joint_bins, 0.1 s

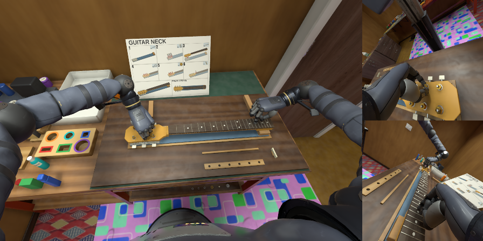R joints 43 61 -54 59 131 -86 -101, 469 -396 931, -7 34 -94, 9 94 33, 0, tips 21 44 80, 19 40 121, 6 43 75, -10 40 66, -22 39 60. L joints 76 23 -99 70 118 -85 -113, 477 94 922, 0 -1 -100, 91 42 0, 1, tips 16 -35 124, 16 -57 125, 6 -45 63, -10 -43 56, -22 -42 51. Torso joints 790. Base. Head -9 54. Camera 122 -11 1493, 58 -9 -81, -16 -99 0

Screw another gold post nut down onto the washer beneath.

128 128 128 128 128 128 128 1 128 128 128 128 128 128 128 128 128 128 128 128 128 128 128 129 118 124 124 117 112 97 0 128 128 128 128 128 128 128 128 128 128 128 128 128 128 128 128 128 128 128 128 128
